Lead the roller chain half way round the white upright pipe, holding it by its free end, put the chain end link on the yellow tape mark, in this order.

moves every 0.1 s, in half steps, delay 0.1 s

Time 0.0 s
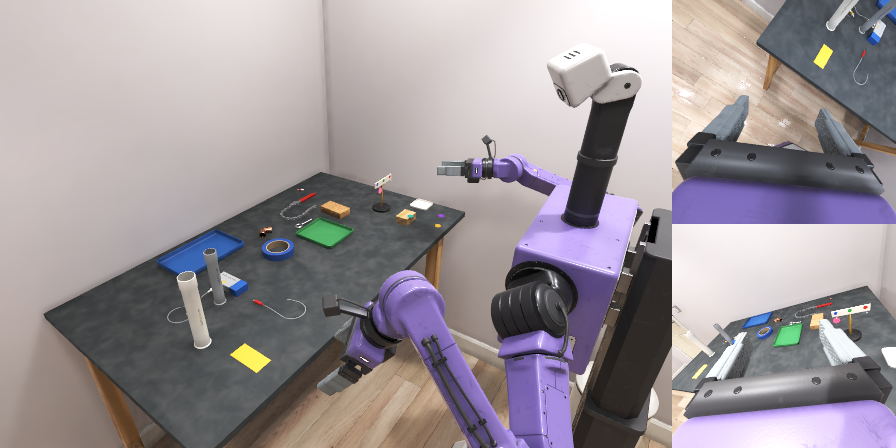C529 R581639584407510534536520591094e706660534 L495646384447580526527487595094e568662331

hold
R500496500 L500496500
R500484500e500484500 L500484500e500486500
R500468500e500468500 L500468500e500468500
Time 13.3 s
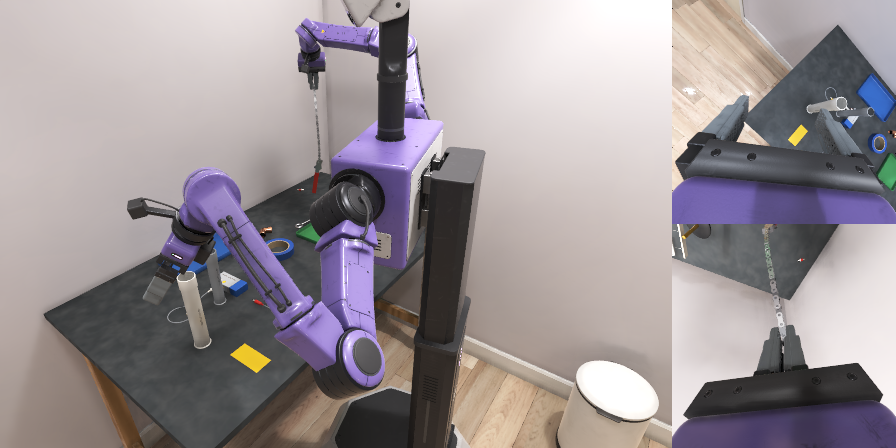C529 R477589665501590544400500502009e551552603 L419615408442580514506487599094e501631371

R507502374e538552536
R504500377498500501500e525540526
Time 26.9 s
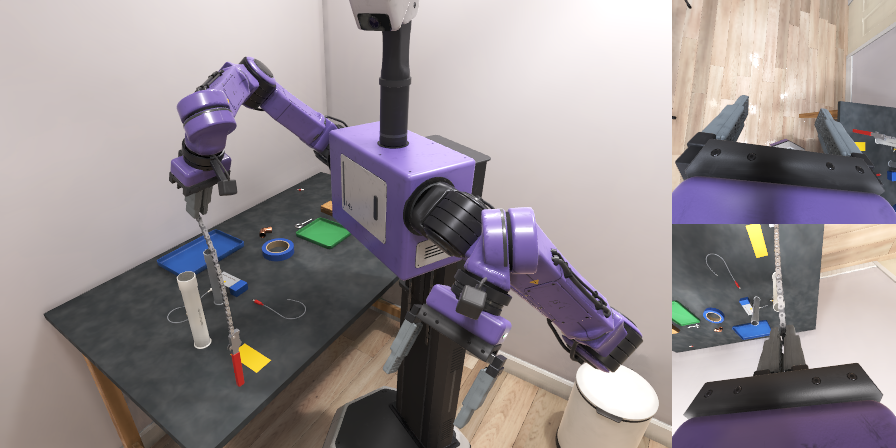C529 R430598436467591526438500422009e450551505 L525615342453580464427487567094e605632383

R464554519498508501500
R442550530498512501500
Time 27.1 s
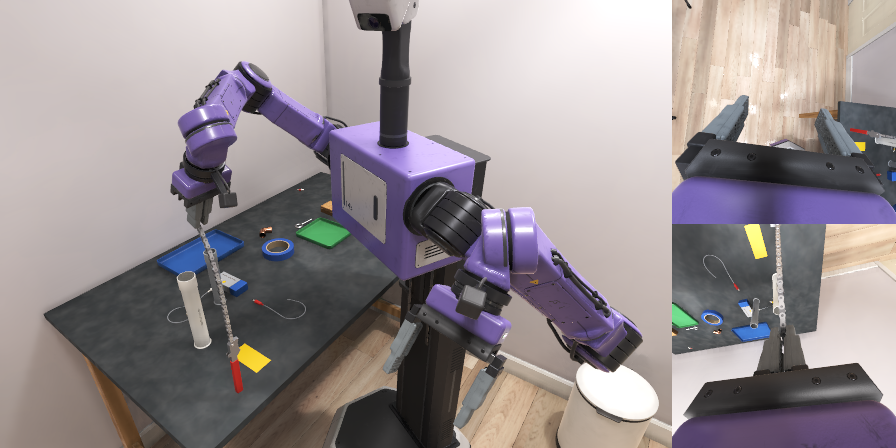C529 R429604436467591527437500422009e448554506 L525615342453580464427487567094e605632383

R428548539500516500500
R419548542499518498500
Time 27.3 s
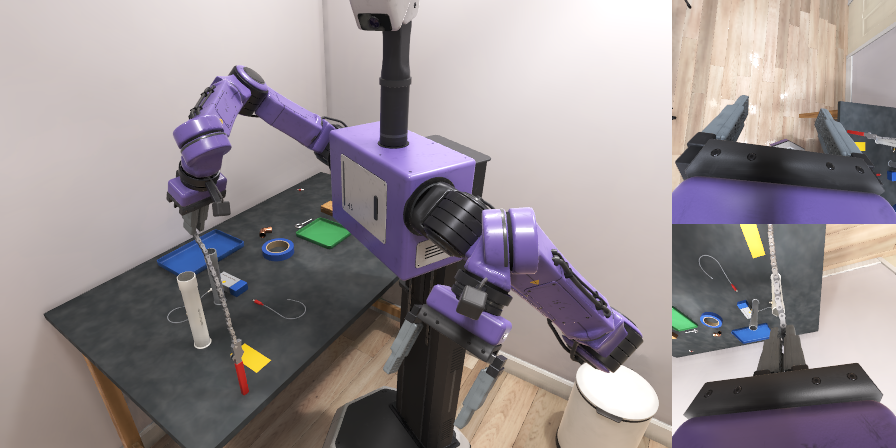C529 R426607438467591527435500424009e445556508 L525615342452580464427487567094e605632383

R415550543498522499500
R416554540495522497500
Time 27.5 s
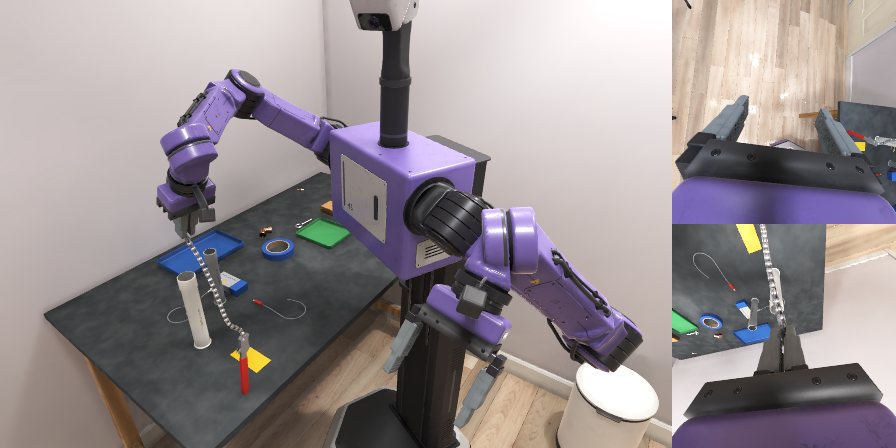C529 R418612442469591529431500428009e442558510 L525615342452580464427487567094e605632383

R418558540494524495500
R422560539494526495500
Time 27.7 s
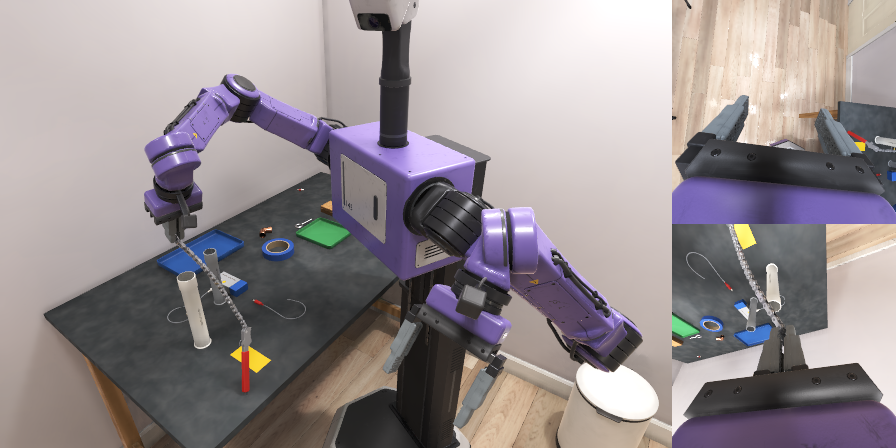C529 R411617446472591530426499433009e439562512 L525615342452580464427487567094e605632383

R424562538493526496500
R428568537492526494500
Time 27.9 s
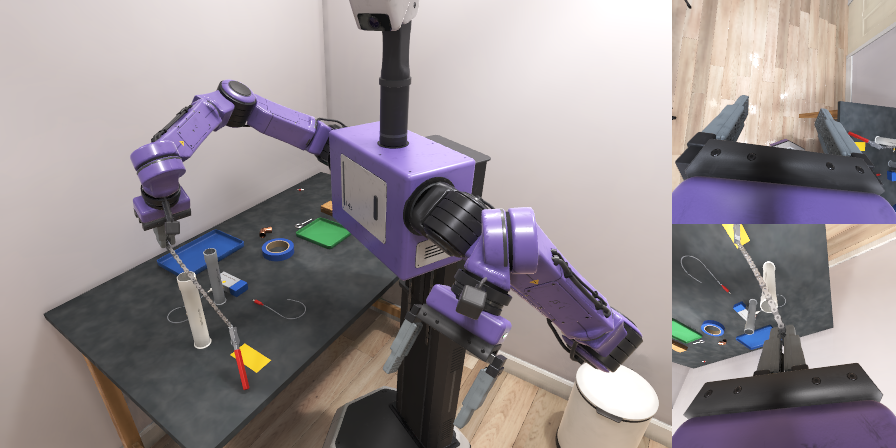C529 R406620448475592530423500437009e436565514 L525615342452580464427487567094e605632383

R430570536489526493500
R434574537488528493500
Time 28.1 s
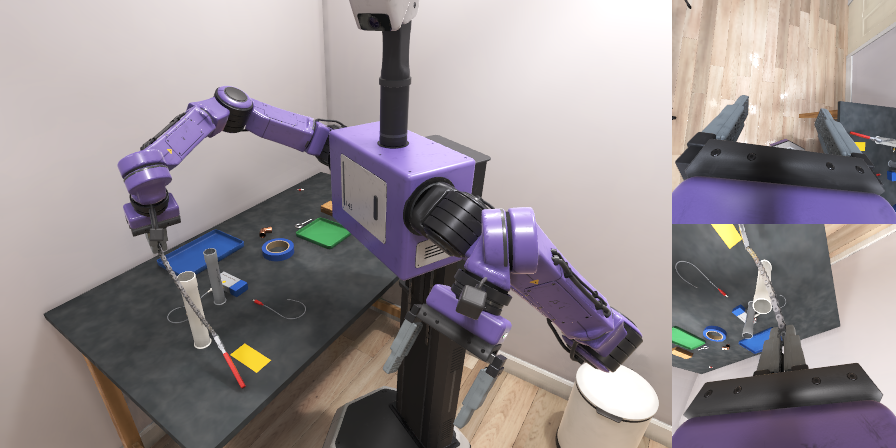C529 R398627452479593530417499444009e433569516 L525615342452580464427487567094e605632383

R438576538486528494500e470564532
R443580539483528493500e471566536
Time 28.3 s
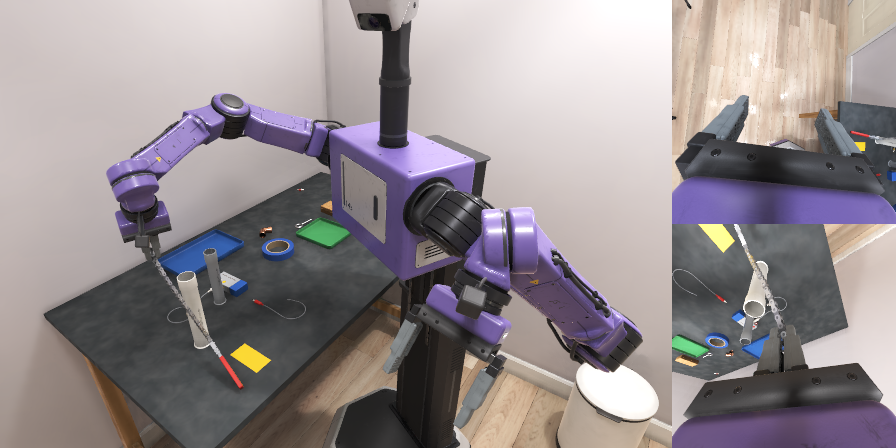C529 R392634455484594528413500451009e431574517 L525615342452580464427487567094e605632383

R447582539481528493500
R453584544479530494500
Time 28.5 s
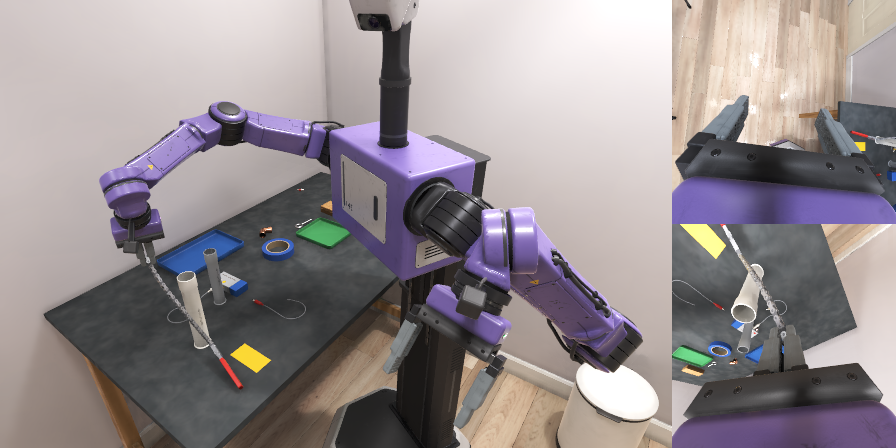C529 R387640458488596525409499459009e428579520 L525615342452580464427487567094e605632383

R465582550477532494500
R486574557475536495500
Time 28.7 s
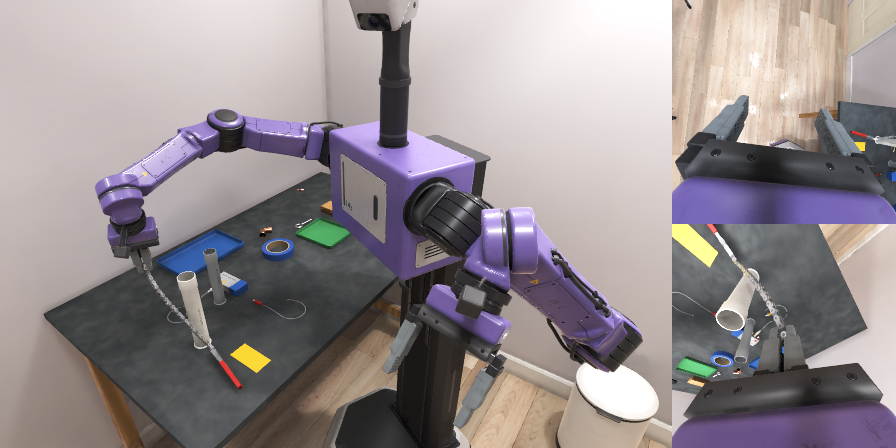C529 R383646461491597522406499465009e426585524 L524615342452580464427487567094e605632383

R504566561475538495500
R520558565474540496500
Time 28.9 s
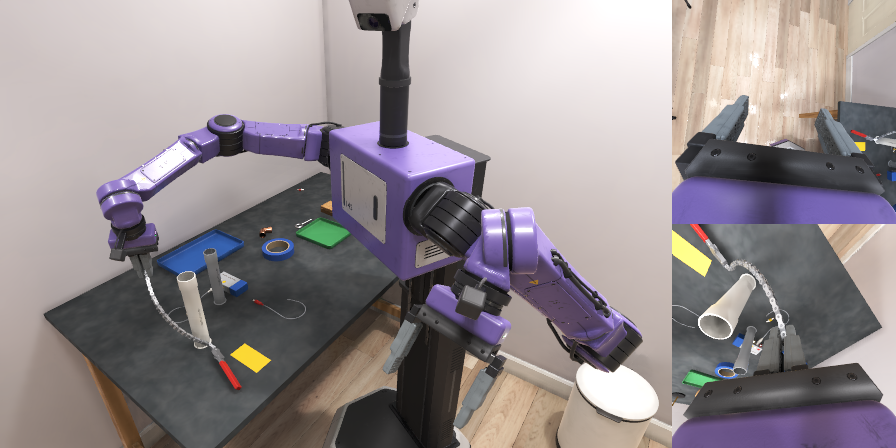C529 R380655466495599515403499477009e425589530 L524615342453580464427487567094e605632383

R531554566474540496500
R540548561476540497500
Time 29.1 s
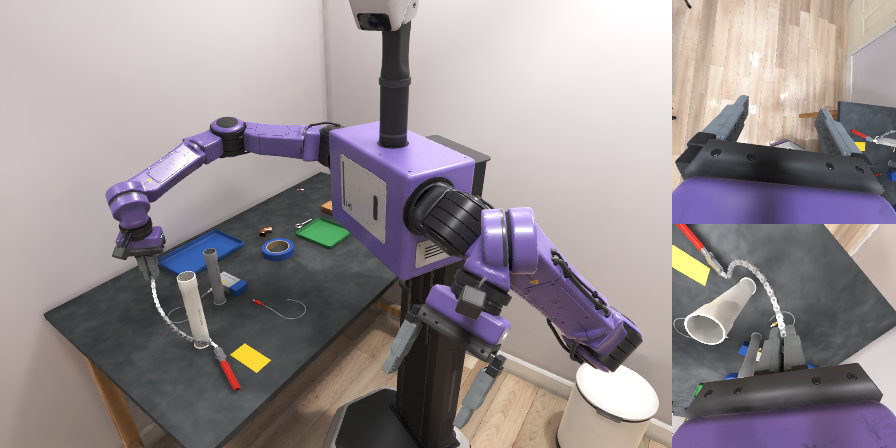C529 R381660471497600508401498488009e425593539 L524615342452580464427487567094e605632383

R548540552477542499500
R555532542479542500500
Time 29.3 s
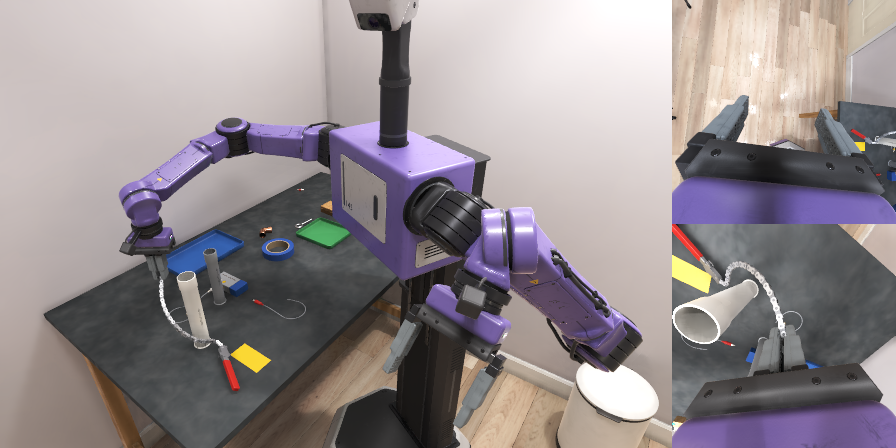C529 R384664477499600500400499500009e426596549 L524615342452580464427487567094e605632383

R562526533482544501500
R566522526484544503500
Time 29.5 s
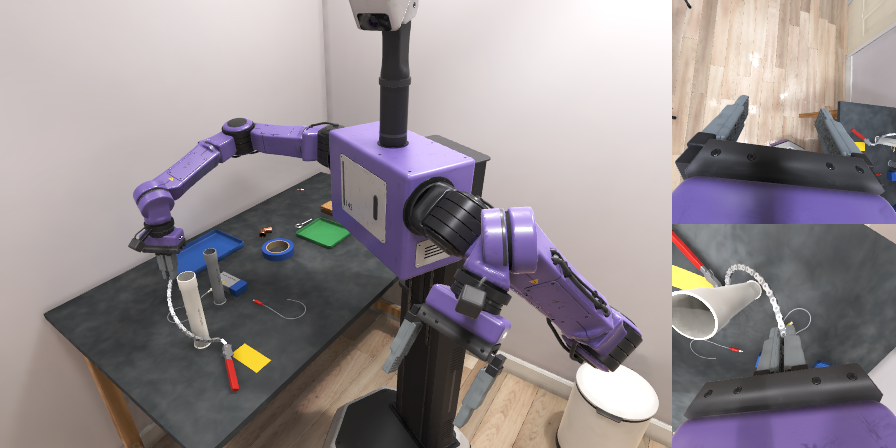C529 R389667481498600494401499513009e429599557 L524615342453580464427487567094e605632383

R569518521484544503500
R570520510484544503500
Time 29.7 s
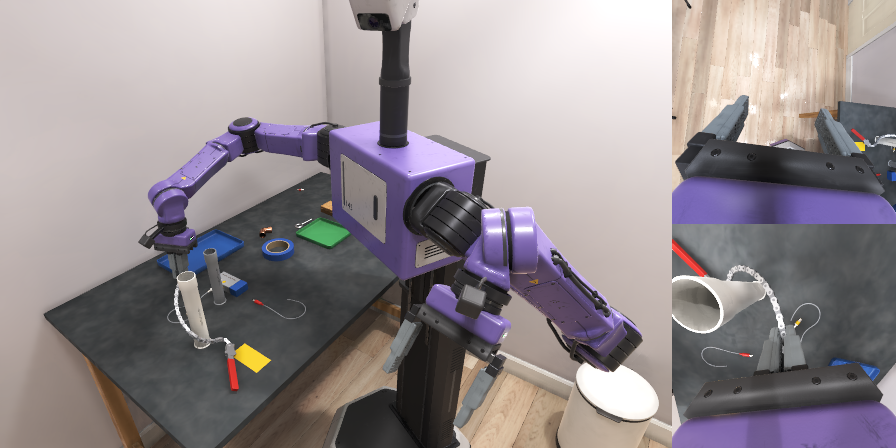C529 R394669483496599489403499525009e431600564 L525615342453580464427487567094e605632383

R570518502485544505500
R572520488487546506500
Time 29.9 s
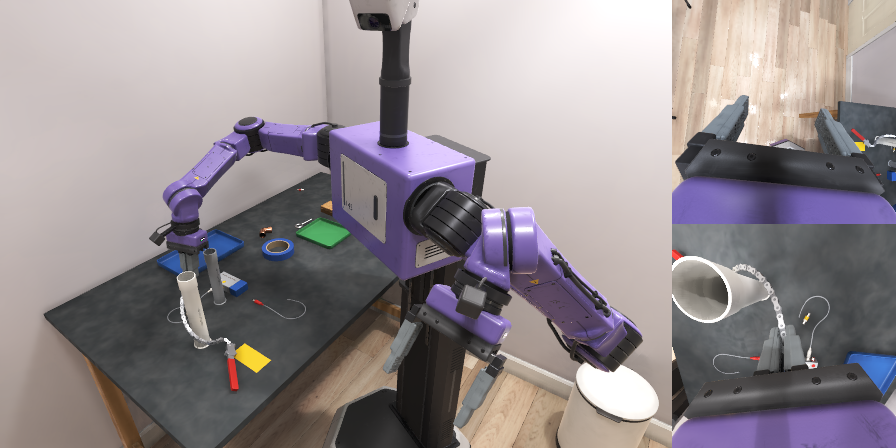C529 R400671485493599485407499538009e434601569 L525615342453580464427487567094e605632383

R571518478487546506500
R568522471488546508500
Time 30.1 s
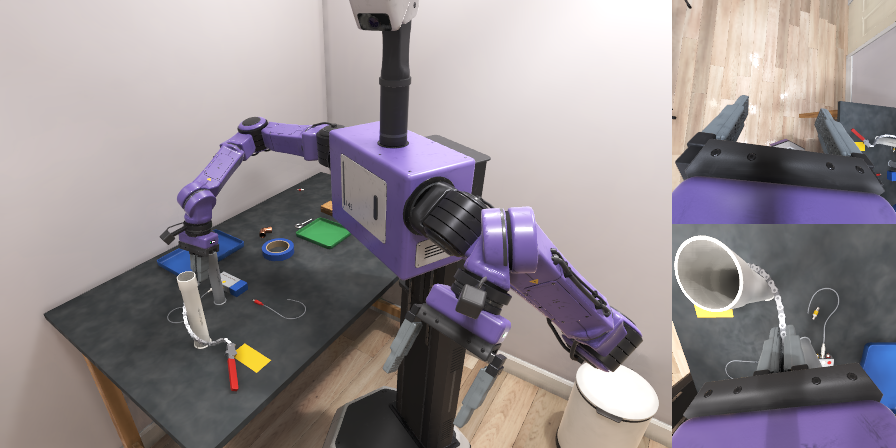C529 R406673484489598483413499550009e436603572 L525615342453580464427487567094e605632383

R565524467488546508500e496522493
R561532467488544510500e490526482
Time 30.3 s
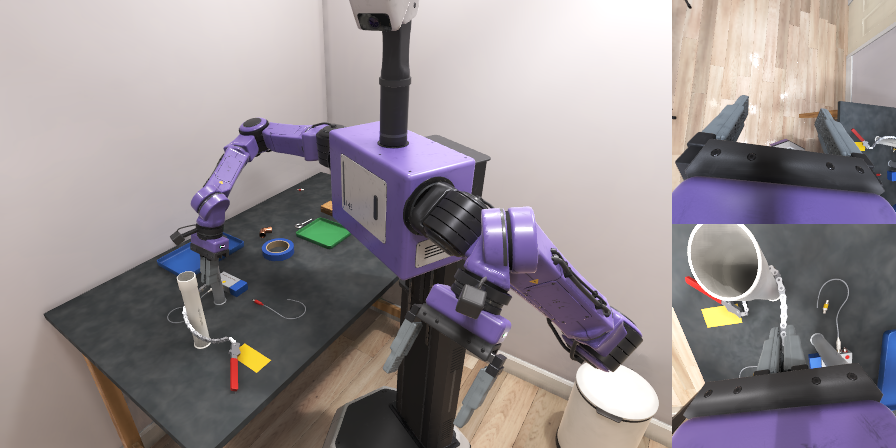C529 R412674482484597481421499561009e436604573 L525615342453580464427487567094e605631383

R554536465488544510500e485530471
R550542459491542511500e478534455
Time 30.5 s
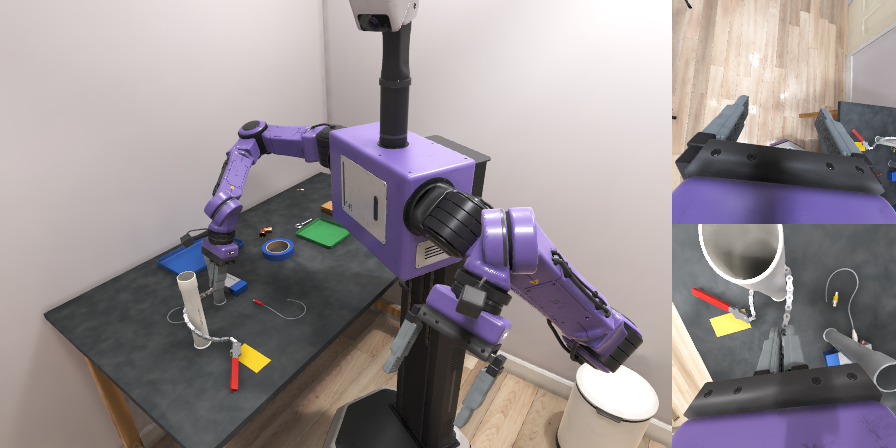C529 R417677479479596481430499571009e436606571 L525615342453580464427487567094e605632382

R549546456491540511500
R549548449491536511500
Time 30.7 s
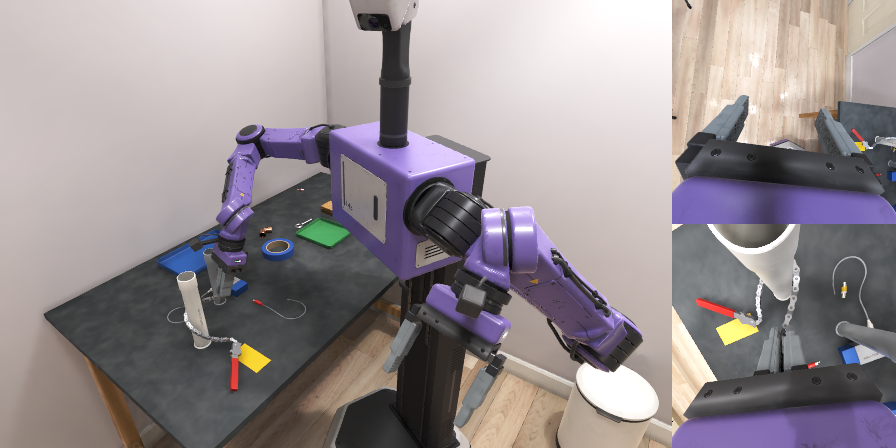C529 R421680476474595481439499579009e434608568 L525615342453580464427487567094e605632383

R548548445491530511500
R545548442493524511500
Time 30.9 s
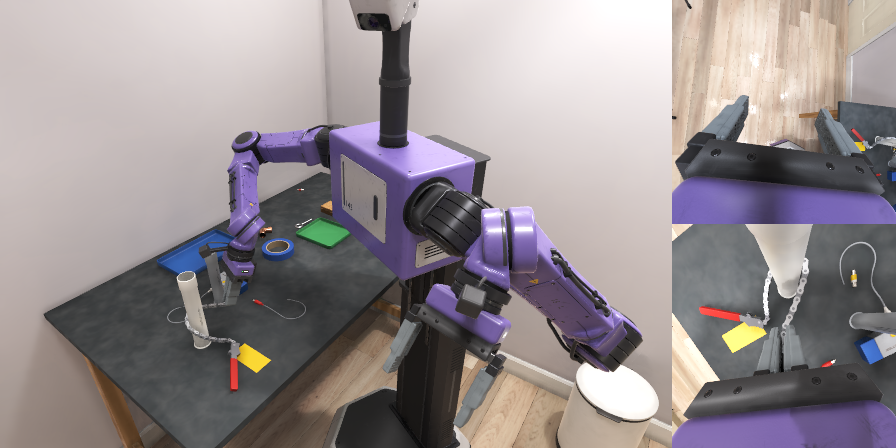C529 R424684473470594482446499584009e432612562 L525615342453580464427487567094e605632383

R543546443495520510500
R537542443495516510500
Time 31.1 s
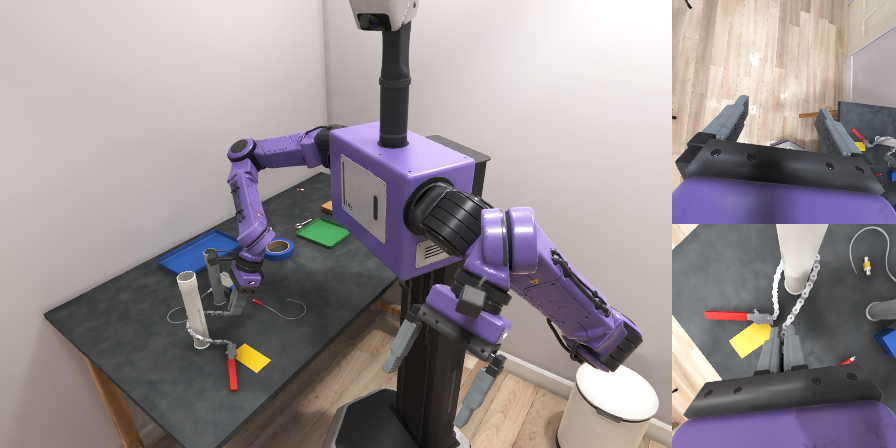C529 R429689467464592482455500590009e430616555 L525615342453580464427487567094e605632383

R531538444497514509500
R523534445496510507500
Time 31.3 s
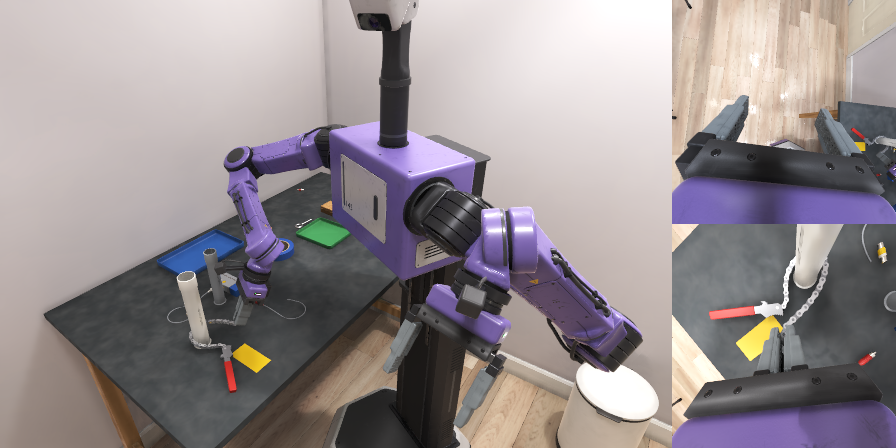C529 R432693462461590483460500592009e428619548 L525615342453580464427487567094e605632383

R517530447497508505500
R511526453497504505500
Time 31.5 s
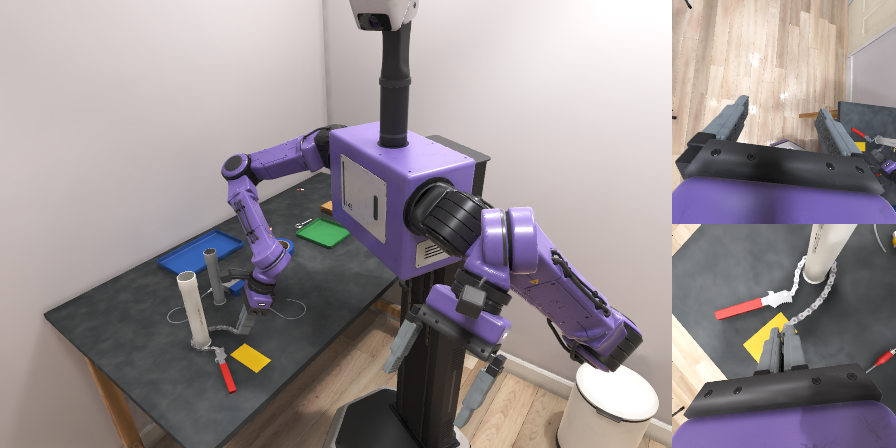C529 R434695458458589484463500593009e428622541 L525615342453580464427487567094e605631383

R510520464499504502500
R506512477499502502500
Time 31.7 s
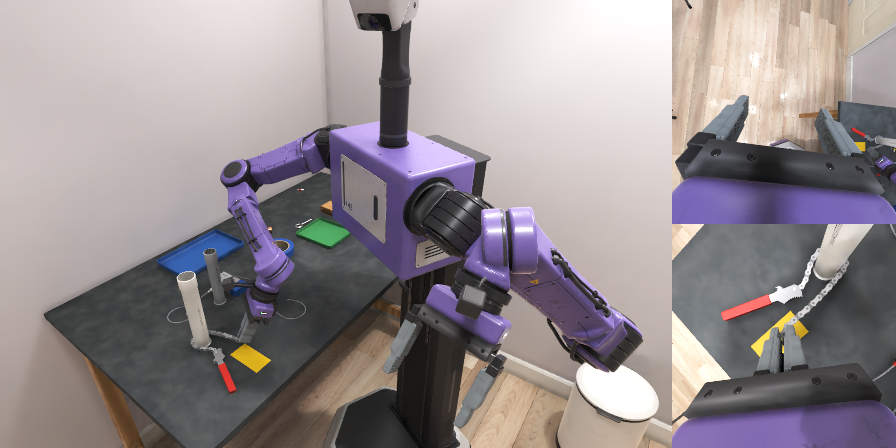C529 R436698453457589484465500594009e428624535 L525615342453580464427487567094e605631383

hold
hold
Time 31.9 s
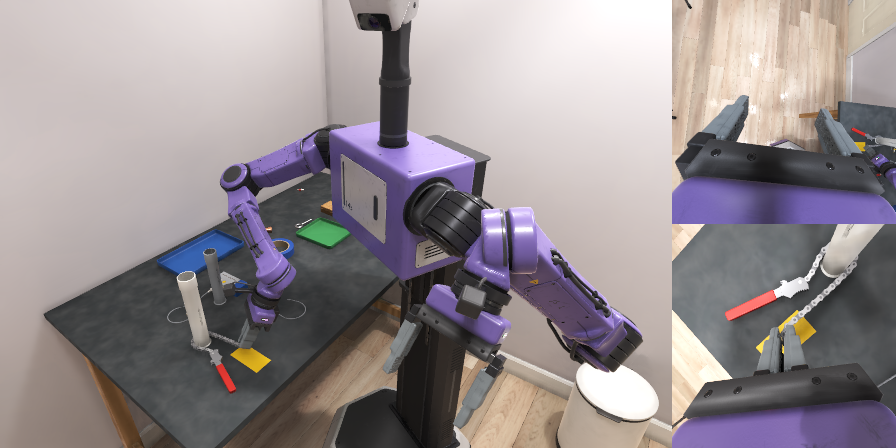C529 R436700450456588484466500594009e429625532 L524615342453580464427487567094e605631383

hold
hold
R504514499499500502500
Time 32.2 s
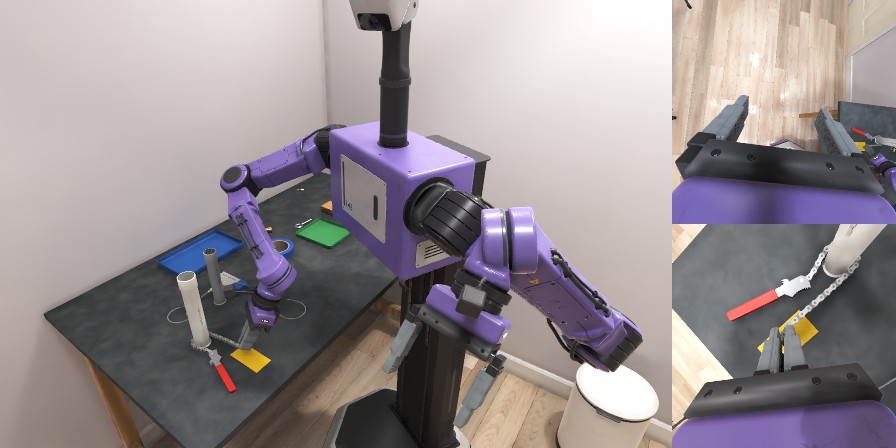C529 R436700450455588484466500594009e429625532 L525615342453580464427487567094e605632383

R506528500499500504500
R506540500499500504500
